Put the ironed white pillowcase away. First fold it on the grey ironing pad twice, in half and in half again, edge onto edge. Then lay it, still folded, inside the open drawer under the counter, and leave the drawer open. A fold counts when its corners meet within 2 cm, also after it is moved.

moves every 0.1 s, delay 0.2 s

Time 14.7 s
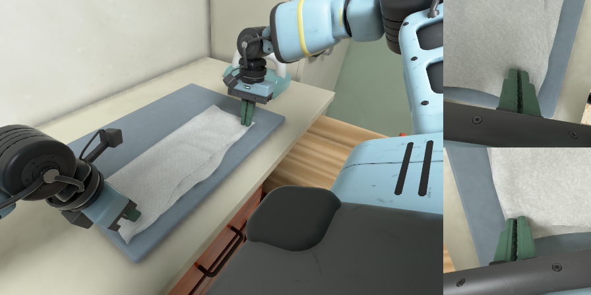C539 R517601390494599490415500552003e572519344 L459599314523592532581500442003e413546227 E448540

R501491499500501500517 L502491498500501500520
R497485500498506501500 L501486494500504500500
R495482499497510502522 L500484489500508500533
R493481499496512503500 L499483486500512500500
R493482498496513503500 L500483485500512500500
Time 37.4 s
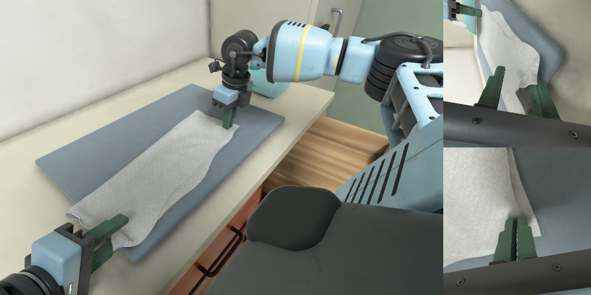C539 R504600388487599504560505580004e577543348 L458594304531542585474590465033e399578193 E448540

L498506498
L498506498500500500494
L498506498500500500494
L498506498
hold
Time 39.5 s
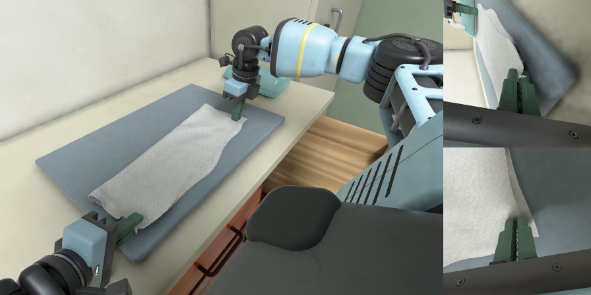C539 R510600398487599504560505580004e577544348 L462597310531542585474590465003e403581199 E448540

R473478473501500500511
R465484466502500500500
R463489464502500500516e488494503
R463493463502500500500e485496504
R463495463502499500504e482494504
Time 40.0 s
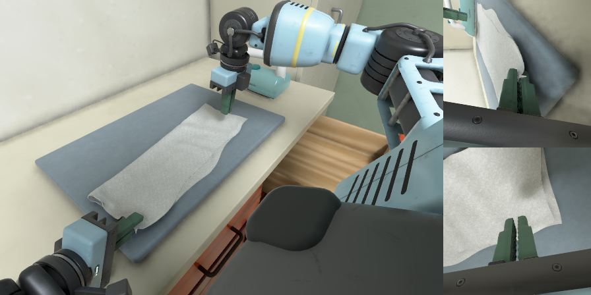C539 R500589388487599505560504580011e575540348 L462597310531542585474590465003e403581199 E448540

R462497463502499501500e478492504
R462500463502500501503e474492504
R462502463e470494504
R462503463501500501504
R462505462502499501500
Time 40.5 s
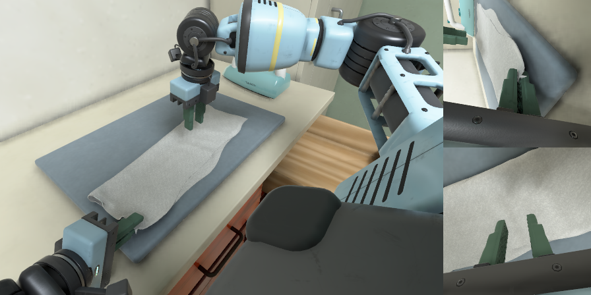C539 R481587367486599509560501580027e564536350 L462597310531542585474590465003e403581199 E448540

R462505462502499501503
R462504462502500500500e460493498 L500500500
R462504463502500500504e458495496
R462505463502500501500e457494493
R462505463502500501504e456494490
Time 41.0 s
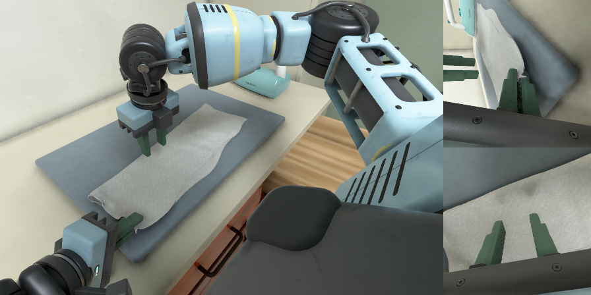C539 R460589347486598512559499580034e544532350 L462597310531542585474590465003e402581199 E448540

R462504462502499501500e457496488
R465504465e459497486
R478502478501500501500e474498490
Re491502497
hold
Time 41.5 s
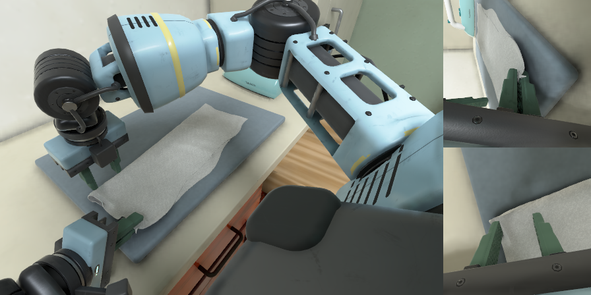C539 R440591327485598515559496581042e521529344 L462597310531542585474590465003e403581199 E448540

hold
hold
hold
hold
R500502499500500500494
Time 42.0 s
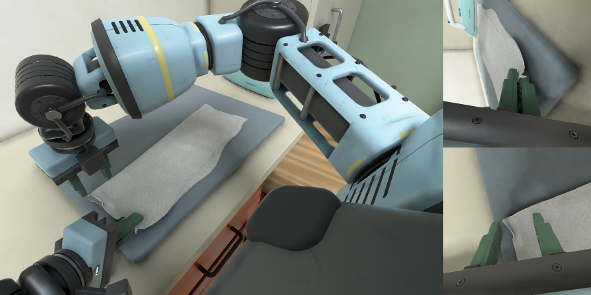C539 R438592325484597516559496581042e518530344 L462597310531542585474590465003e403581199 E448540

R500508496
R499515492
R499516493e495509500
R499515496e498512502
R500513499e499511502
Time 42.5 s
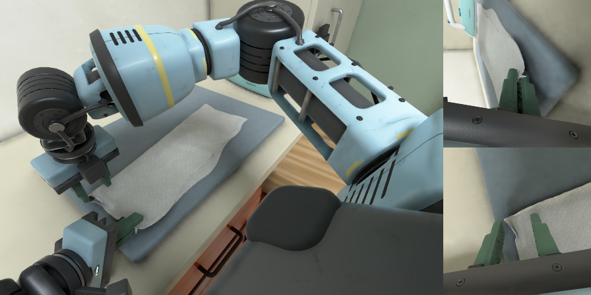C539 R438596323485597516559496581036e517531343 L462597310531542585474590465003e403581199 E448540

R500511500500500500490
R501508502
R502504503500500500486
R503503504
R502503504500500499491
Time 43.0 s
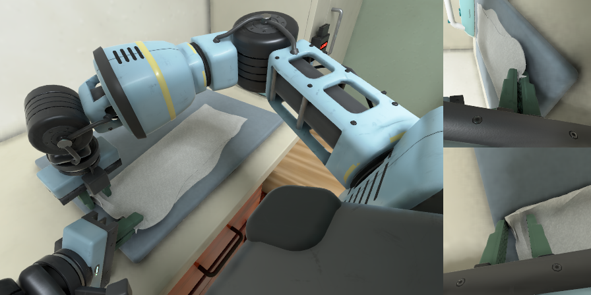C539 R438601323484597516559496581020e516535344 L462597310531542585474590465003e402581199 E448540

R503504505500500499500
R503504503500500500495
R503504504500500500495
R503504505
hold
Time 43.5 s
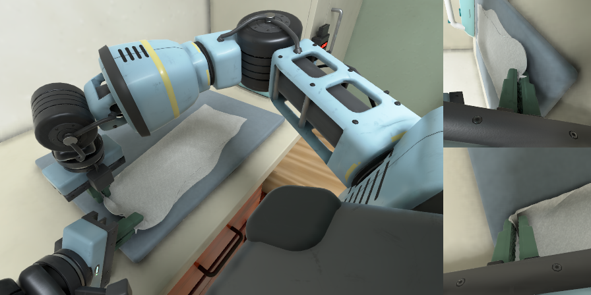C539 R440600324484597516559496581006e518535345 L462597310531542585474590465003e402581200 E448540

R502504503
hold
hold
R501488505494500504500 L499488503498500502500
R499472507489500510500e527499509 L497475504496500504500
R497461506487500513500e530499509 L497467504495500504500
